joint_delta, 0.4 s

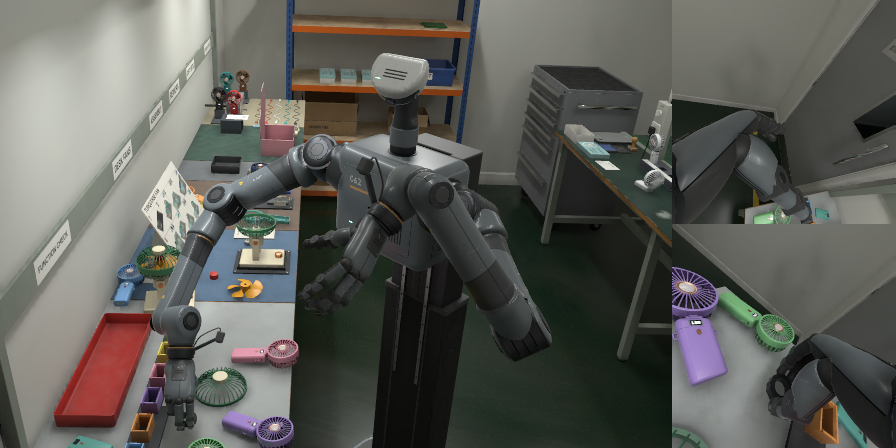R joints 45 48 -75 66 -76 25 135, 580 -140 51, 0 0 -100, 65 76 0, 33, tips 16 19 123, 25 68 124, 6 69 124, -13 41 59. L joints 35 57 14 119 -118 99 -74, 536 212 583, 48 -70 -53, -63 -69 35, 96, tips 17 13 122, 29 -106 123, 6 -107 125, -18 -107 121. Torso joints 780. Base. Camera 1173 885 1128, -64 -62 -44, -71 70 4

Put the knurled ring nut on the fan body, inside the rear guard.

R429635592615610633255485t501514497i499493498m500493498r500501498 L499500500499500499499500 B500500500
